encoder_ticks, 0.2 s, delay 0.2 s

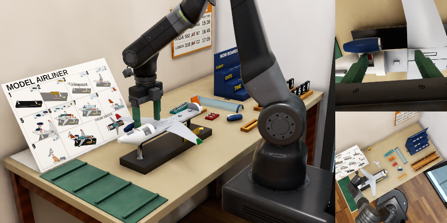R joints -20 28 99 1 53 -161, 473 86 126, 0 2 -100, 0 -100 -2, 82. Torso joints 421. Base. Camera -334 923 596, 61 -71 -36, -77 -64 -4
1820,2364,3171,2061,2652,217,82,421,0,0,2048

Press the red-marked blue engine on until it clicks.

1814,2355,3167,2047,2668,232,82,422,0,0,2048
